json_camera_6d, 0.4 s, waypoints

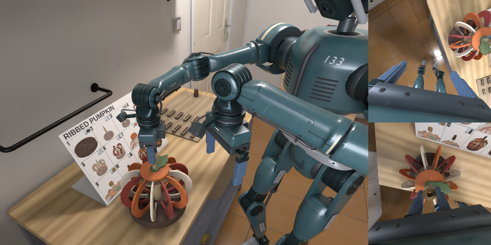R -98 105 750, 2 84 54, 3 -54 84, 30. L 93 97 572, 1 84 54, -41 -49 77, 110. Base. Camera 719, -1 -84 -54
{"right": {"position": [-0.098, 0.105, 0.750], "rotation": [-0.999, 0.001, 0.033, 0.027, -0.538, 0.843], "gripper": 0.030}, "left": {"position": [0.093, 0.097, 0.572], "rotation": [-0.912, 0.230, -0.340, -0.410, -0.492, 0.768], "gripper": 0.110}, "base": [0.000, 0.000, 0.000]}

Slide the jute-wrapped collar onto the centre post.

{"right": {"position": [-0.098, 0.113, 0.755], "rotation": [-0.999, 0.000, 0.033, 0.028, -0.537, 0.843], "gripper": 0.000}, "left": {"position": [0.093, 0.097, 0.572], "rotation": [-0.912, 0.230, -0.340, -0.410, -0.492, 0.768], "gripper": 0.110}, "base": [0.000, 0.000, 0.000]}
